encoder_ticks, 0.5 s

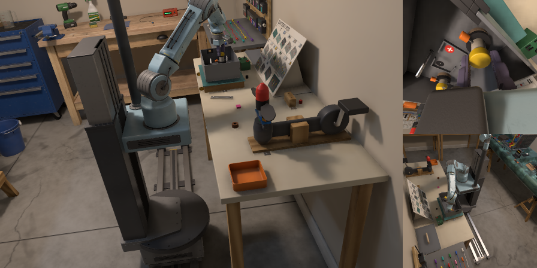R joints -37 48 33 79 -48 72 -85, 397 498 944, 0 0 -100, 64 77 0, 32. Torso joints 500. Base. Camera 214 -1300 1539, 1 85 -52, 99 -8 -11
1624,2591,2428,2947,1506,2871,1078,32,500,0,0,2048

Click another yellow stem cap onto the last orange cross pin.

1629,2603,2437,2952,1494,2859,1093,0,499,0,0,2048
